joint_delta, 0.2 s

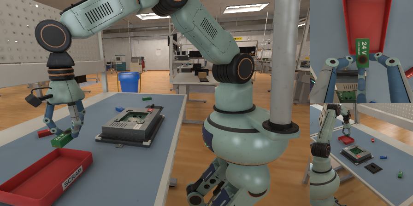R joints -26 38 74 -4 61 71, 528 262 970, 0 -1 -100, 73 -68 0, 29, tips 0 -21 146, 24 14 146, -16 9 146. Torso joints 276. Base. Camera 271 679 1169, 3 -96 -27, -100 -3 -2

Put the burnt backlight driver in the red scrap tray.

R474584368499545524485t500505498i495495498m504497498 B500500500
